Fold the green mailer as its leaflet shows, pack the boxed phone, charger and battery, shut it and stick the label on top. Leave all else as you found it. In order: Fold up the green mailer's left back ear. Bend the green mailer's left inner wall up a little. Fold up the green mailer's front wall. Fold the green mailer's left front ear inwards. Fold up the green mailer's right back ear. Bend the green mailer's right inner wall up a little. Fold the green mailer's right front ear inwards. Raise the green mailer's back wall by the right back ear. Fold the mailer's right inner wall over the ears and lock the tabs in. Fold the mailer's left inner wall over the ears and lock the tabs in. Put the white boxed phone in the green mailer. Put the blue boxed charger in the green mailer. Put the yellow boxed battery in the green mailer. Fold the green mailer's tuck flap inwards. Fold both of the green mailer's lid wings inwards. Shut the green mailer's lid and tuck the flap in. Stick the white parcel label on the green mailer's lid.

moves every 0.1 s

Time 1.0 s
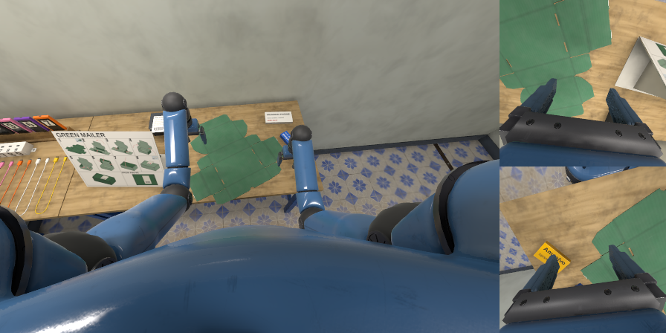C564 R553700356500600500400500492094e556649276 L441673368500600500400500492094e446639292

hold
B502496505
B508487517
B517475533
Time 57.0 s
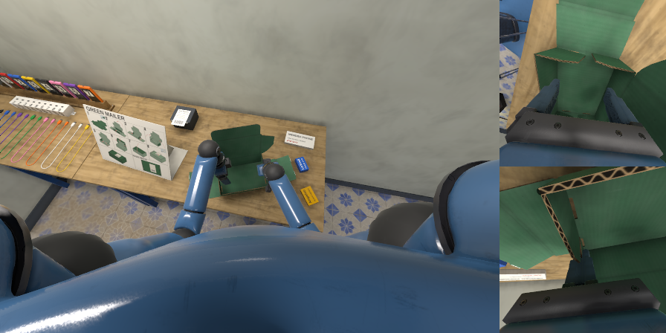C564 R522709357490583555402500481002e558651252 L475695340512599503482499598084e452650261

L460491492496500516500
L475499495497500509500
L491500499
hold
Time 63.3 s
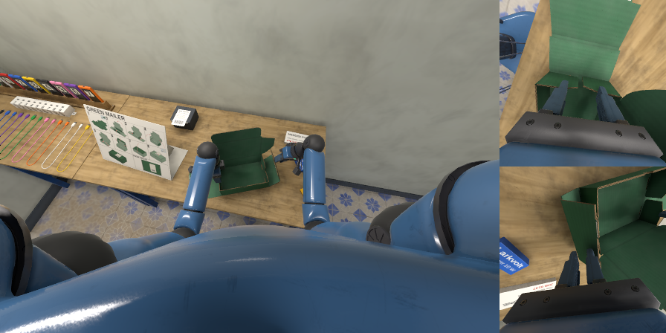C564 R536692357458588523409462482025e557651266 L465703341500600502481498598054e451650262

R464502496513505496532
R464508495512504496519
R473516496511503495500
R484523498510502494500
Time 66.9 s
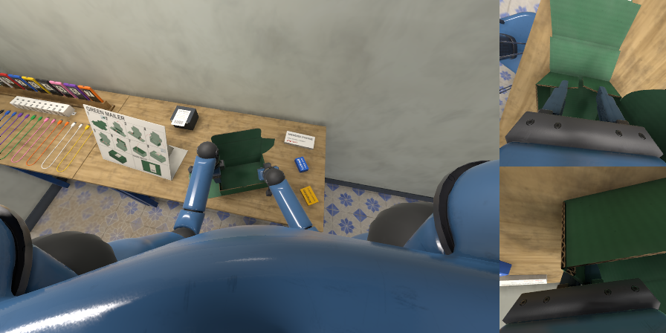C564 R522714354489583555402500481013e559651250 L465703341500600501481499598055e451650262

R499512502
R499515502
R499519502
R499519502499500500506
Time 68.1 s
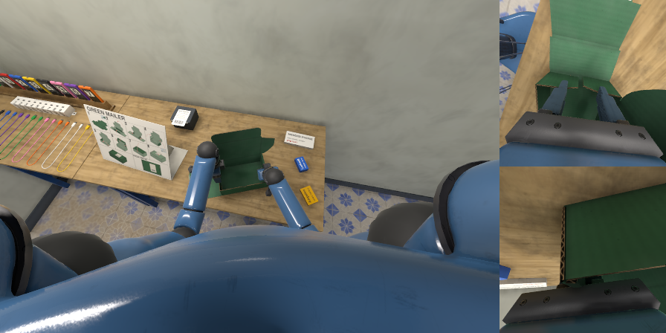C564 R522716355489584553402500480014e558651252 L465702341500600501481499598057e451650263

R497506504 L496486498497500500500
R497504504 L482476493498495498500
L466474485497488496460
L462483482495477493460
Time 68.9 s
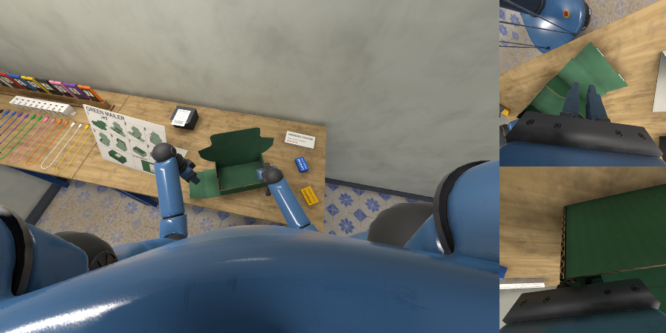C564 R522716354490584553402500480013e558651251 L442693330524597496425521563017e447651256

L473509494492464489500
L473512496491465488500
L474516500490465488500
L475522506491464489500
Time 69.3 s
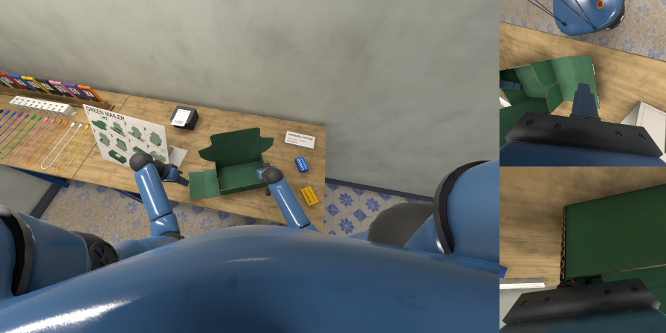C564 R522716354490584553402500480013e558651251 L430699329543590501410542512000e443651258

L476527511492466490500
L482527515495478493500
L489523516498490498500
L495514511500496500500
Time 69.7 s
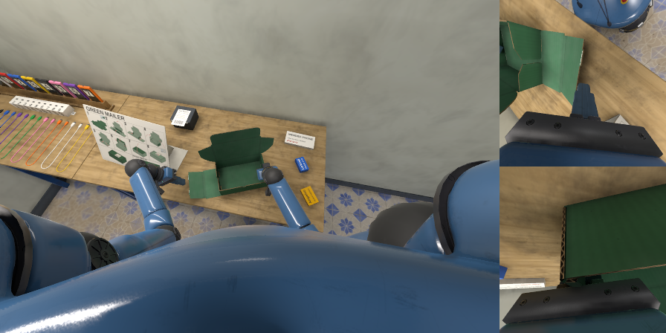C564 R522716354490584553402500480013e559651251 L423710335549587509415550483000e438649263

hold
hold
hold
hold
hold
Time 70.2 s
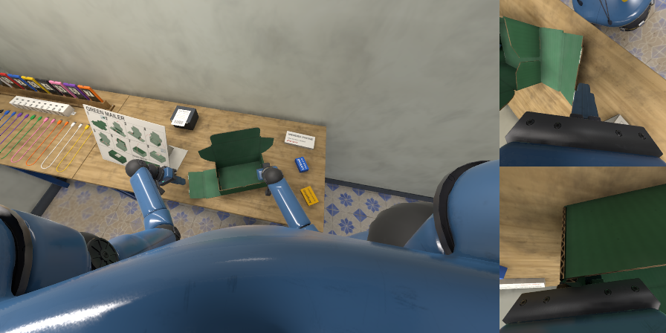C564 R522716355490584553402500480013e558651251 L423710335549587510415550483000e438649263

L504514502
L509526503500499500500
L512520503
L515506503
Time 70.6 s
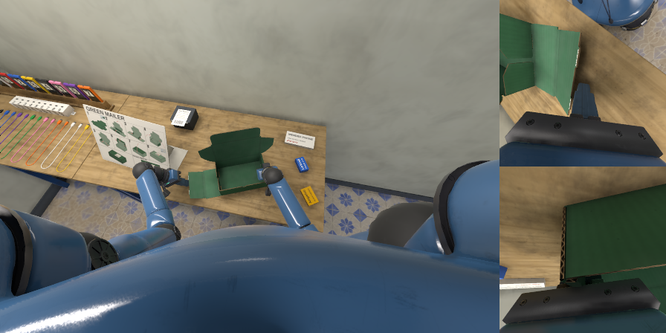C564 R522716354490584553402500480013e559651251 L426717336549586510415550482000e438649264

L518484504503498501500
L520464505507496502500
L528455506509495505500
L536454507510494508525
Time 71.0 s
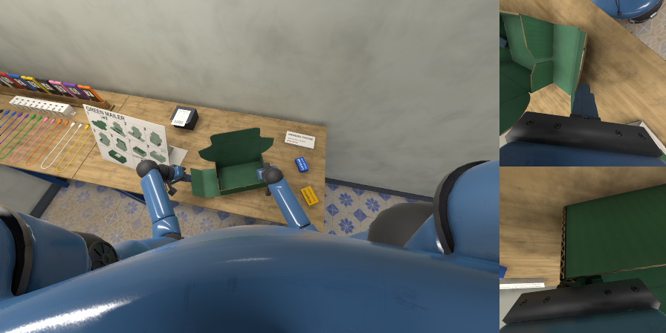C564 R522716354489584553402500480013e559651251 L436705338544587520414548482000e445651255

R501504501502501501500 L535463508511494509500
L532475507511494508540
L531485507511495508540
L533492507510495508536
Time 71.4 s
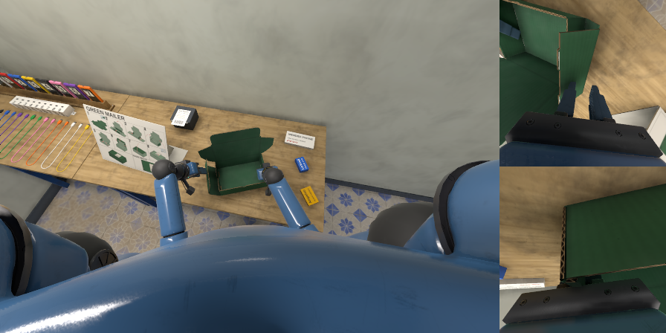C564 R522716355489584553402500480013e558651251 L450693341529588538410538481035e450651242

L535500508510496508500
L535507507510497509509
L527515505508497509500
L516522503507498510500
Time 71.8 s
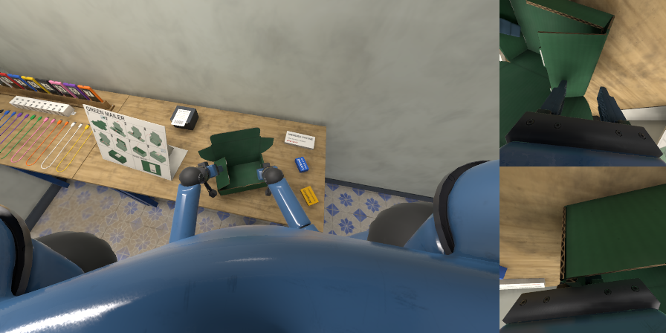C564 R522716355489584553402500480013e558651251 L464695344515584552406528480058e448651234

L506525501506498510500
L501526499504499510488
L497523499501500511500
L495520499498500511464
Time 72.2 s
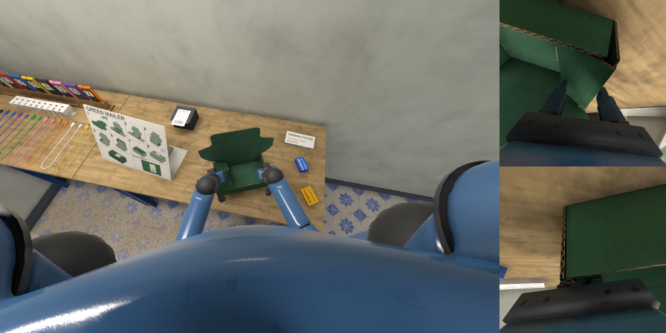C564 R522716355489584553402500480013e558651252 L466704344501581558403515480050e446650233

L495521499496500512500
L496529500495499513473
L494534500494499510500
L496518504
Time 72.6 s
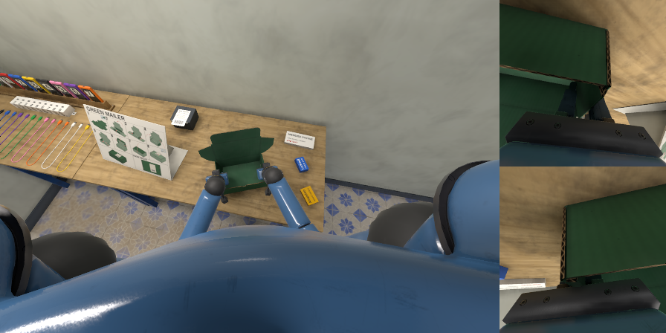C564 R522716355490584553402500481014e558651252 L466711344490582556402502480023e446651237

L497514501
L498511500
L498505500
L497502500499499501490
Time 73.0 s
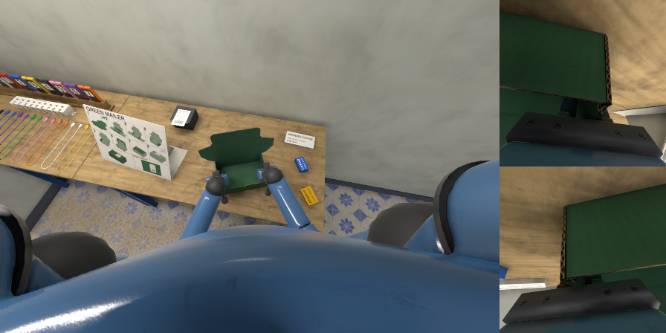C564 R522716355490584553402500481013e558651252 L465714344489583555402501480022e446651238

L497501500499499501490
L497501500499500501490
hold
L499501501500500500491
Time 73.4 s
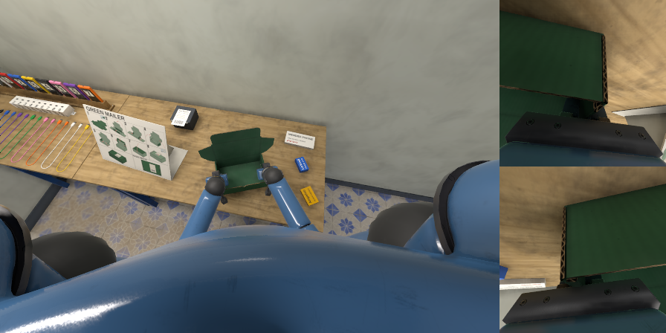C564 R522716355490584553402500481013e558651252 L465714344489583555402500480016e446651237

hold
hold
hold
hold
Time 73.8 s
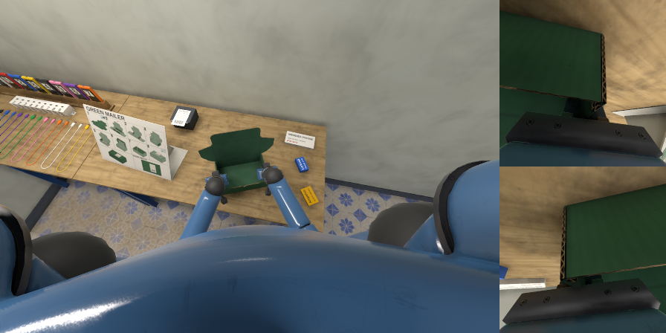C564 R522716355490584553402500481013e558651252 L464714344489583555402500480014e446651237

hold
hold
L500500501
hold
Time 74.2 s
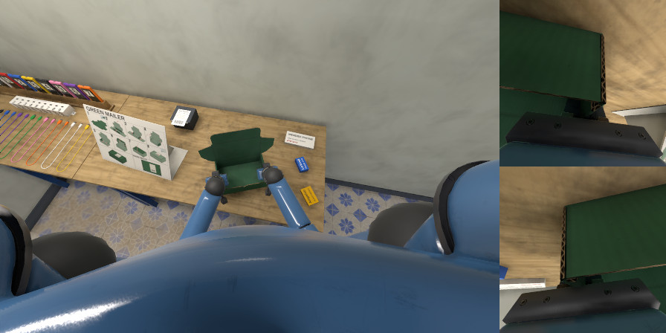C564 R522716355490584553402500481013e558651251 L464714344489583555402500480014e446651237

hold
hold
hold
hold
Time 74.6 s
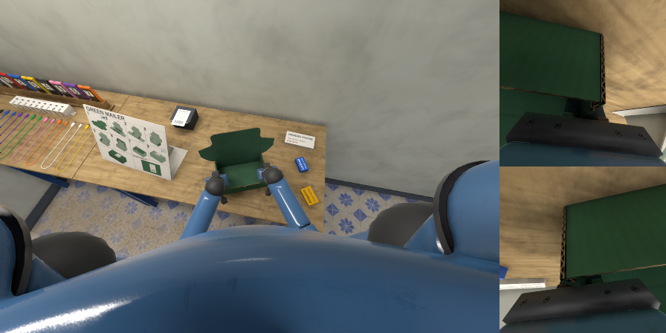C564 R522716355490584553402500481013e558651251 L464714344489583555402500480013e446651237

hold
hold
L501505502500500501506
L501511501
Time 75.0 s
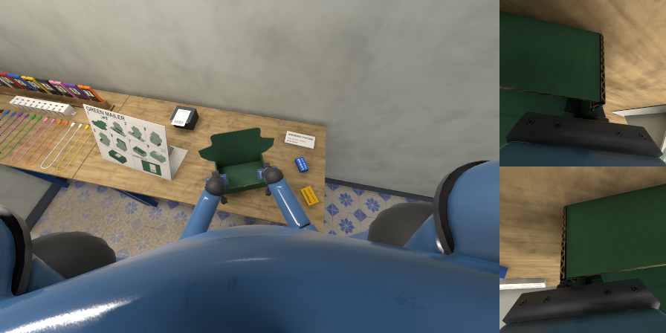C564 R522716355490584553402500481013e558651252 L464714344489583555402500480013e446651237

L501515501
L501518501499499500500
L500520501499499500506
L501520502
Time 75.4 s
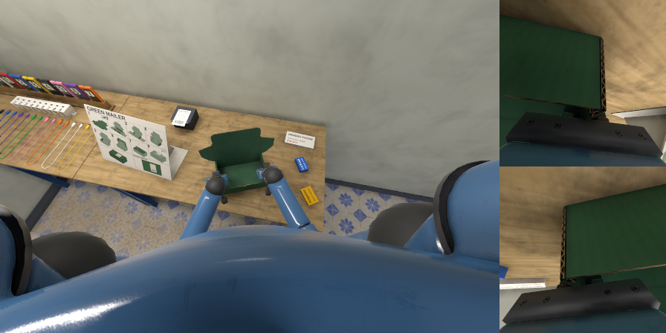C564 R522716355490584553402500481013e558651253 L464716344489584553402500480014e447651239

hold
L500517502502500501506
hold
hold
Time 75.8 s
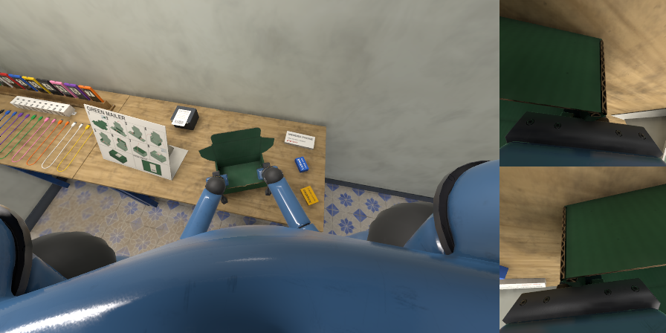C564 R522716356490584553402500481013e558652253 L465716344489585552402500480014e447651240

L500516503
hold
R500504501502500501514 L500516503503500501513
hold
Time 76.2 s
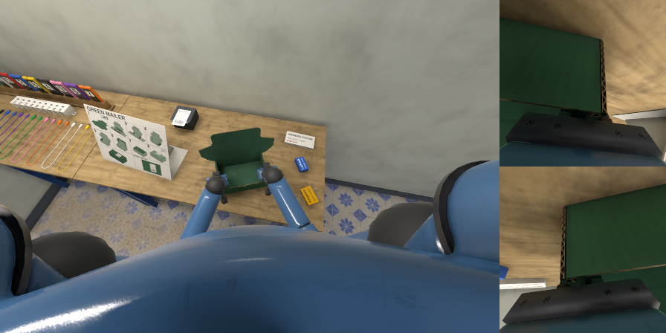C564 R522716356490584553402500481013e558652253 L465716344490585552402501481027e447651240

hold
hold
R500505501502500501500
hold
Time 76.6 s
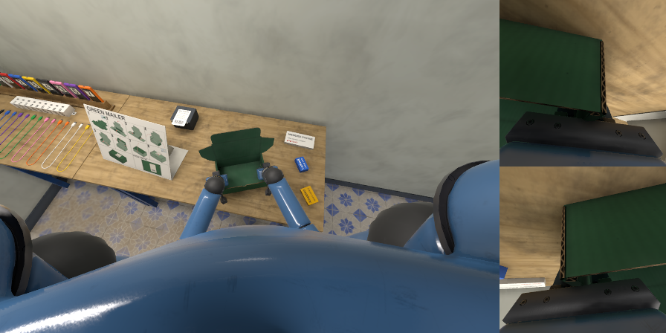C564 R522716356489584554402500480027e558651253 L465716344492585552402501482027e447651240

R501504501 L498513503
R500500502 L498504503
R500493502 L498492503
R501481495 L500480496504499502500
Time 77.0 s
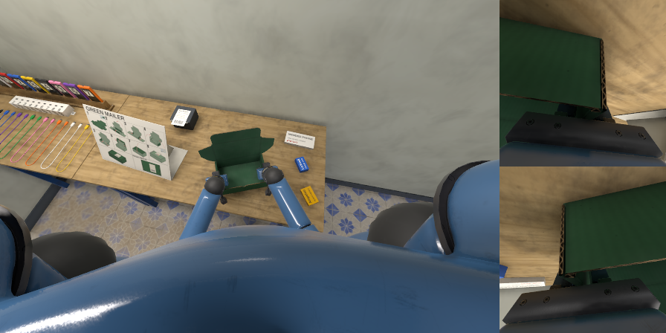C564 R522714354489584554402500480027e559651250 L465715343491585552402500481027e447651237

R503471485 L502470486
R505465477 L504464476
R509462476 L503461474
R528468488498496498500 L496465480
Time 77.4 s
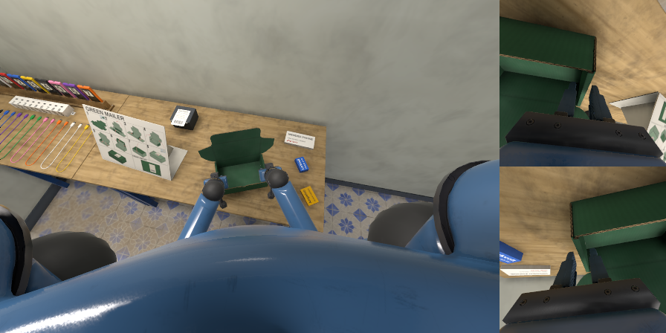C564 R524700346489583555402500481027e563650242 L466700335490583554402500481027e442650229

R549478504496492497500 L489472489
R559487513494489497500 L483481496
R562491516493487496540 L481488499
R563494516493486495540 L487494500
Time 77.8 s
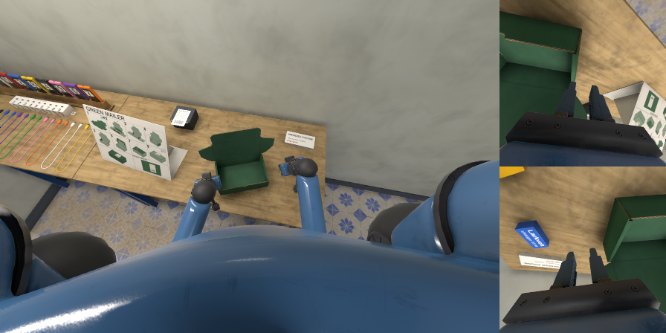C564 R547692349485588546406502465027e557651243 L460690331490583554402500481027e442648223

R563496516493486494540
R563498516493485494540
R564500516492484494540
R564502517491484494540
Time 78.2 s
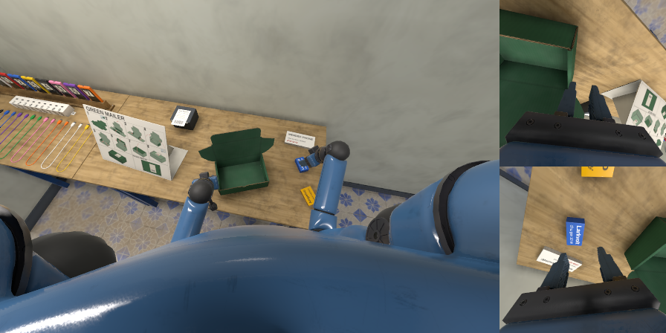C564 R575691356483593532417504444061e560651263 L458690331490583555402500481027e443648223

R564504517492485494533
R564507517492485495500
R563509516492486495500
R562514516493487495500
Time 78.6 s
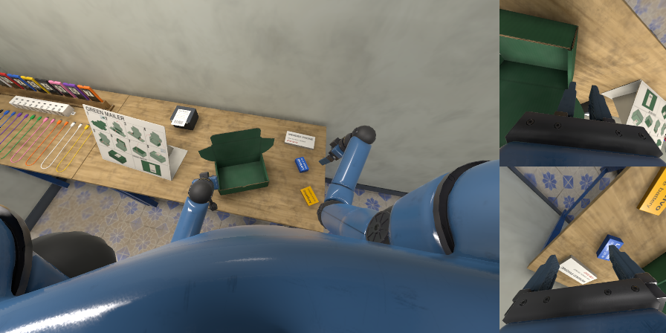C564 R602694363485597517432502427094e573645284 L458690331490583554402500481027e443648222

R559520514494488495500
R545524511496491496500
R529523507498494497500
R514514503499497498500
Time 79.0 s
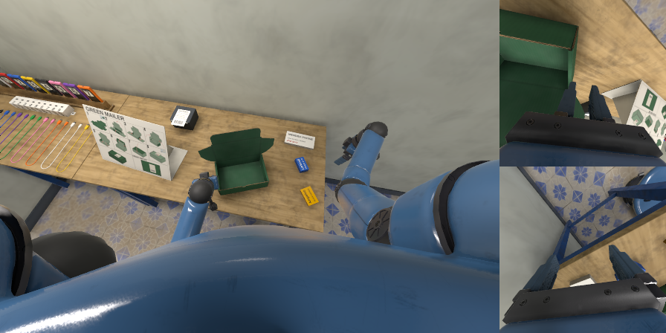C564 R622704368487599508444499417094e585636297 L458690331489583554402500481027e442648222

R505504501
hold
hold
hold
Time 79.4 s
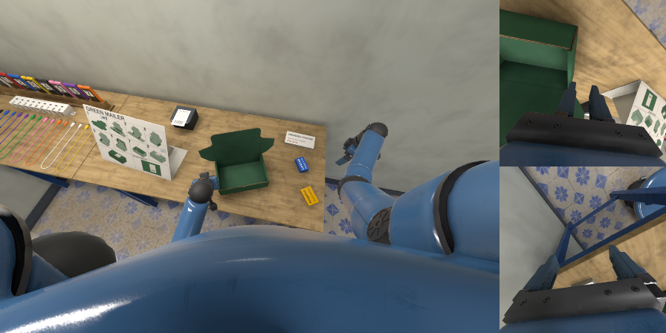C564 R623705368488599508444500417094e586635298 L458690331489583554402500481027e443648223

hold
R500500499
R501500498 L500500499
hold
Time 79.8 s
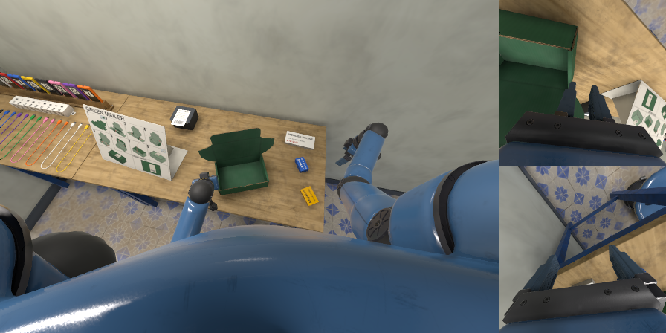C564 R623705368488599508444500417094e586635298 L458690331489583554402500481027e442648222

R500499499
hold
hold
B500500502
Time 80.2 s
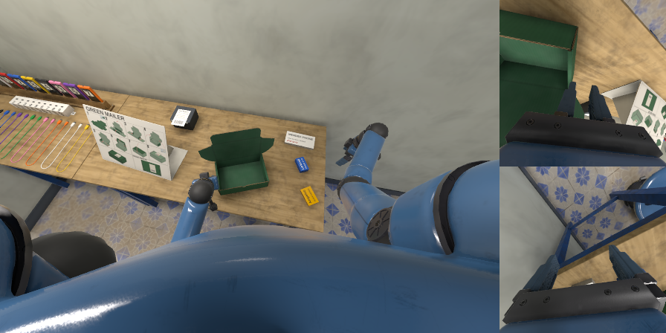C564 R623705368488599508444500417094e586635298 L458690331489583554402500481027e442648222

B500499512
B501497529
B501495545
B501495556
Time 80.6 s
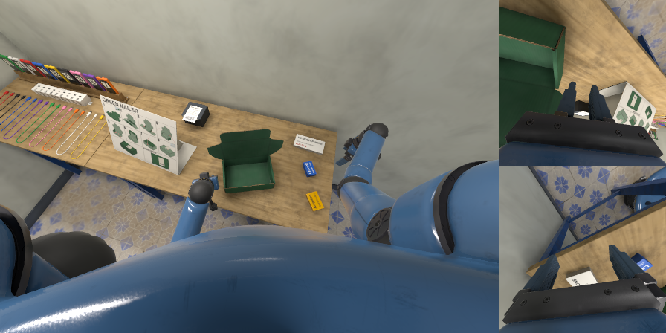C564 R623705368488599508444500417094e587635296 L458690331489583554402500481027e442648224

B501494562
B501494562
B501494557
B501496546
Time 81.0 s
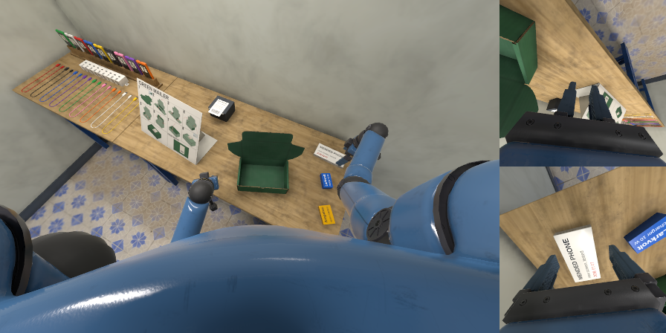C564 R623705368488599508444500417094e587635296 L458690331490583554402500481027e442648223

B501497531
B500499514
hold
hold
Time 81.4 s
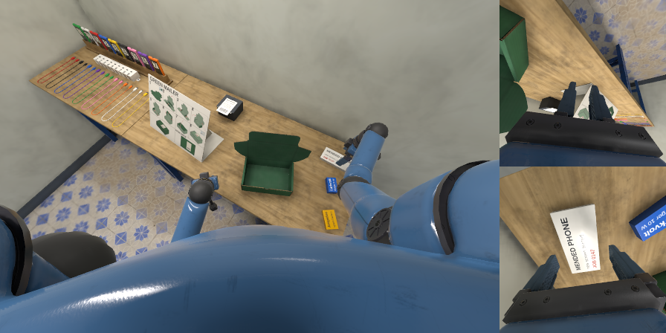C564 R623705368488599508444500417094e586635298 L458690331490583554402500481027e443648222

hold
hold
hold
R500513502
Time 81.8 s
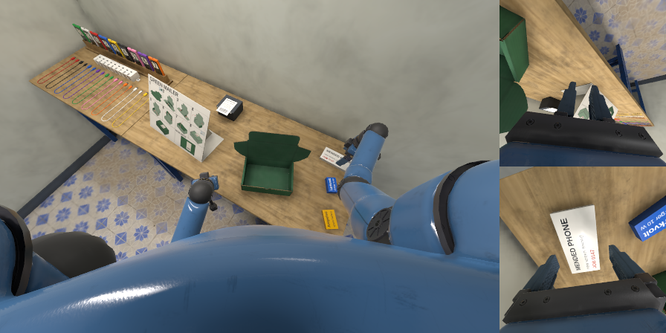C564 R624706368488599508444500417094e586635298 L458690331489583554402500481027e443648222

R500525504500501500500
R499527504
R499523503
R499516501
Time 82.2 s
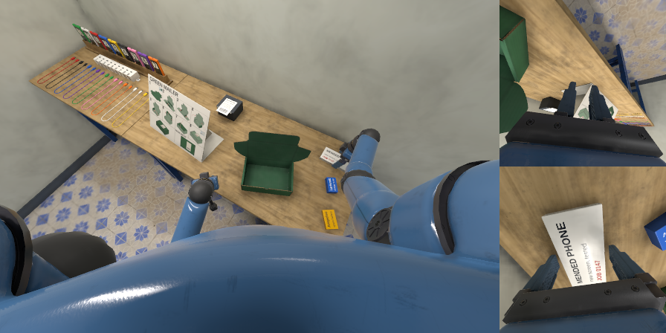C564 R623717369488599508443499418094e588632302 L458690331489583554402500481027e442648222

R498509500500500500494
R499504500
hold
hold
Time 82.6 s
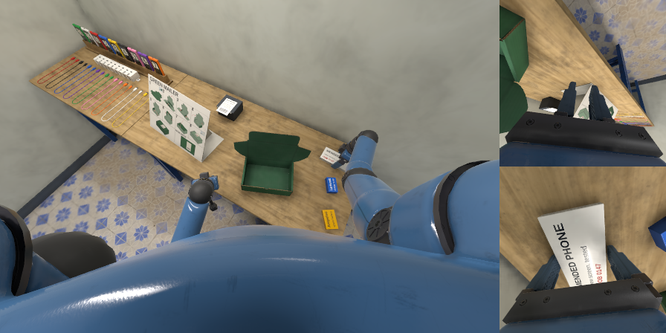C564 R623719370488599508443500418088e589631303 L458690331489583554402500481027e443648222

R500500500500500500494
hold
R499499500500500500494
hold
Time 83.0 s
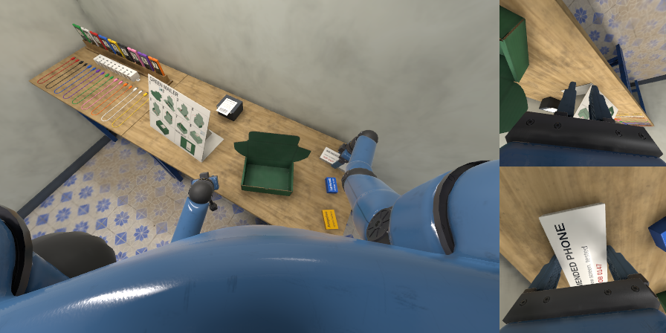C564 R623719369488599508443500418082e589631303 L458690331489583554402500481027e442648222

R500499500
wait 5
R500498500
hold
hold
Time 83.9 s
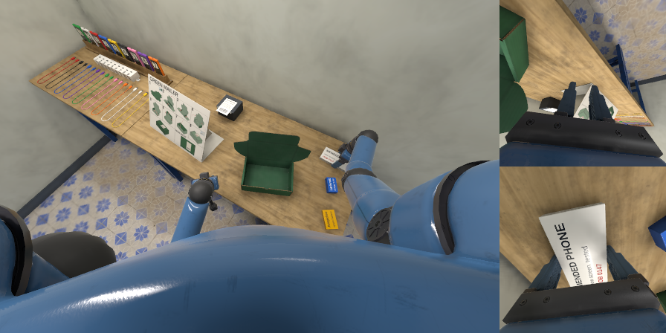C564 R623718369488599508443500418082e588631303 L458690331489583554402500481027e442648222

hold
R500495499
R500491499
R500485500
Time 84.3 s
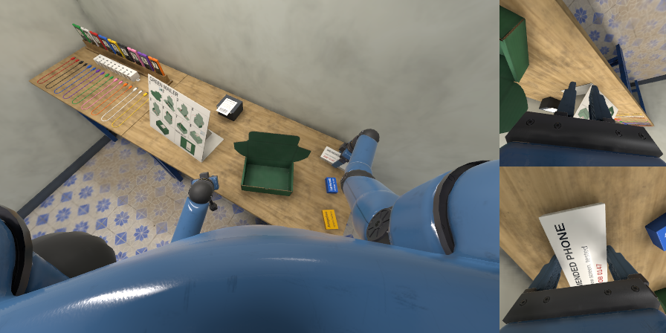C564 R623716369488599508443500418082e588632302 L458690331489583554402500481027e442648222

R499478498
R496471489
R493466479
R487465470500498500500
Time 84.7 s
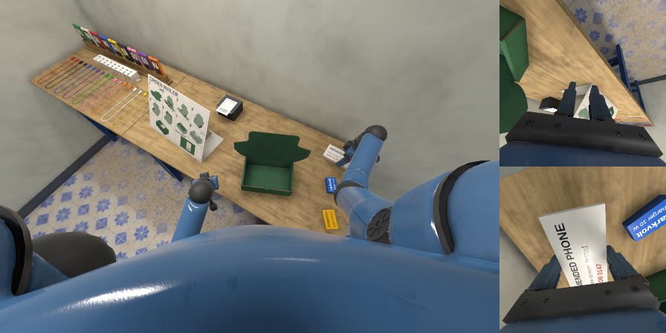C564 R620703363489599508443500418082e583638294 L458690331489583554402500481027e442648222

R481466465500497500500
R475472462500495500500
R469478461499494500500
R464484463499493501500
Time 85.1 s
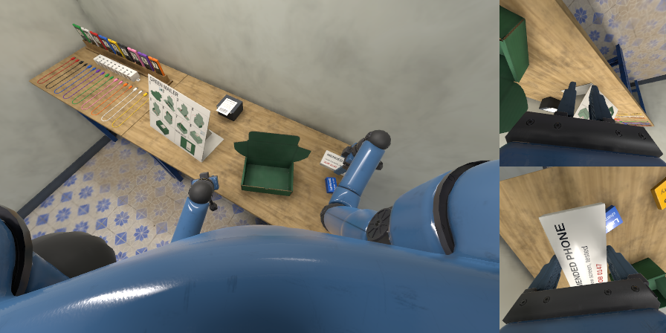C564 R609691347489599507450501414082e573647279 L458690331489583554402500481027e442648222

R460488466499492501500
R455492470500492501500
R452496474500492501500
R449499478499492500500
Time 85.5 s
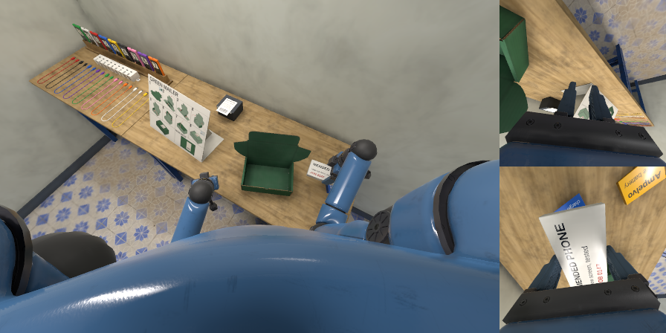C564 R589688334488599505460500408082e562651264 L458690331489583554402500481027e442648222

R448502484500491500500
R447504490500491501500
R446505495500492501500
R445506500500492501500
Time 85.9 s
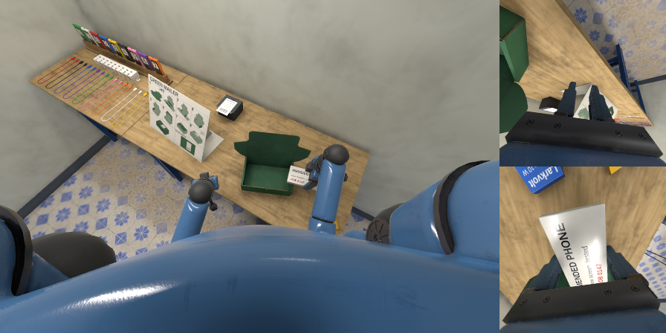C564 R566690331488599504472500404082e556651253 L458690331489583554402500481027e442648222

R446507505500492501500
R447508509500493501500
R447508513500493501500
R448508518500494501500
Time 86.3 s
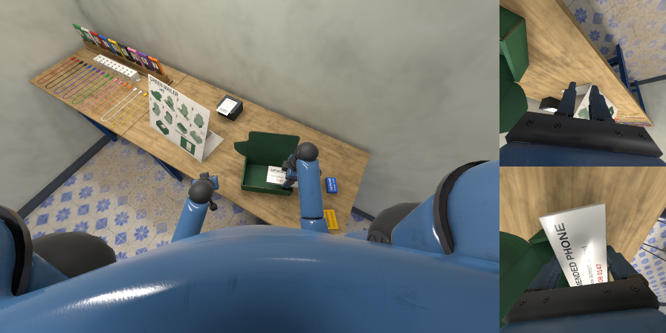C564 R543694335487599502483500401082e557652255 L458690331489583554402500481027e442648222

R451507520500495501500
R459506518
R470504514
R483502508500499501500
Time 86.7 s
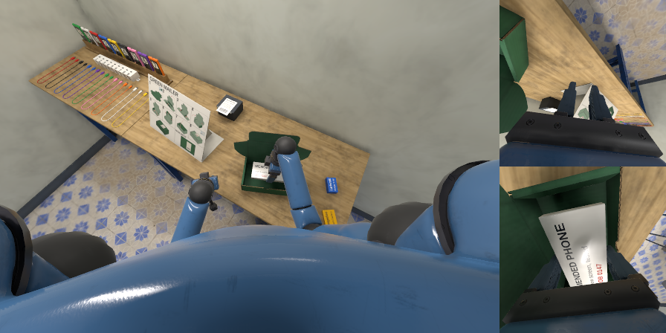C564 R527696342487599501486500401082e555651264 L459690331489583554402500481027e443648222

hold
hold
hold
hold
hold
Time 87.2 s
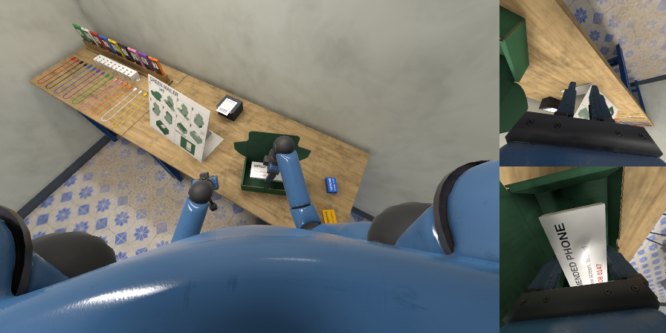C564 R526696342486599501487499401082e554651265 L458690331489583554402500481027e442648222

R500500501
hold
hold
hold
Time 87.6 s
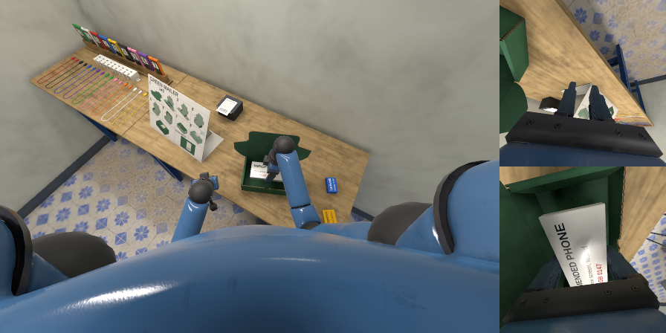C564 R527696342486599501487499401082e554651265 L458690331489583554402500481027e442648222

R499508500
R499517500
R499524499
R500527500
